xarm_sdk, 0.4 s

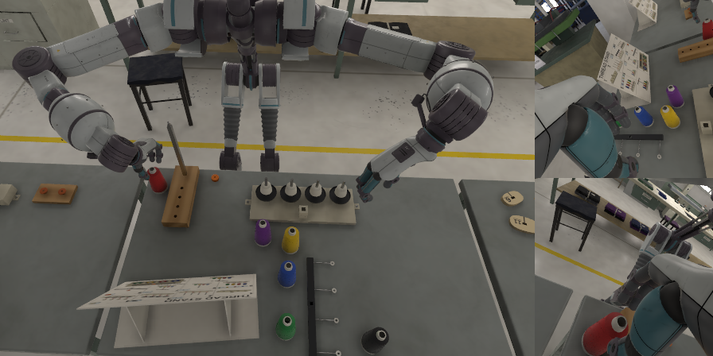R 472 -308 894, -2 0 -100, -98 17 2, 56, tips 21 20 153, 34 96 154, 9 97 155. L 684 396 1129, 0 0 -100, -49 87 0, 46, tips 21 -25 153, 34 -91 155, 9 -92 154. Base. Camera 1183 134 1850, -58 -2 -81, -5 100 0
right.set_servo_cartesian([471.9, -307.8, 893.7, 179.1, 0.1, -100.0])
right.set_gripper_position(403)
right.move_thumb(21.2, 19.7, 153.4)
right.move_index(33.9, 96.3, 154.4)
right.move_middle(8.9, 96.7, 154.9)
left.set_servo_cartesian([684.1, 396.2, 1128.7, -179.9, 0.1, -150.4])
left.set_gripper_position(329)
left.move_thumb(21.2, -24.7, 153.3)
left.move_index(33.8, -90.9, 154.6)
left.move_middle(9.3, -91.6, 154.2)
base.move(0.0, 0.0, 0.0)

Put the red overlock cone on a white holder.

right.set_servo_cartesian([471.6, -308.2, 857.1, 179.8, -0.1, -100.0])
right.set_gripper_position(405)
right.move_thumb(21.3, 19.4, 153.4)
right.move_index(33.8, 96.4, 154.4)
left.set_servo_cartesian([684.8, 396.4, 1128.1, -179.9, 0.1, -150.4])
left.move_thumb(21.2, -24.8, 153.3)
left.move_middle(9.2, -92.0, 154.0)
base.move(0.1, 0.0, 0.0)
